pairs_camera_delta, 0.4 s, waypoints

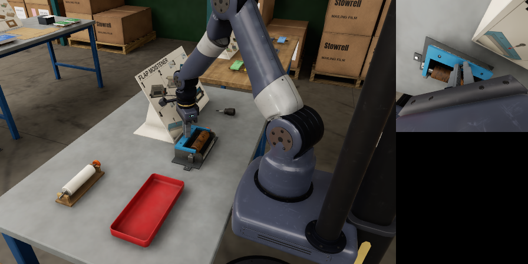R -43 4 1134, -1 84 55, -35 -51 78, 10. Base. Camera 684, 1 -84 -54

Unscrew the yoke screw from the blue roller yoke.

position x=+0 y=+0 z=+0 rotation rx=+0.0 ry=-40.6 rz=-26.4 grip=-10 | base forward=+0 left=+0 turn_left=+0.0
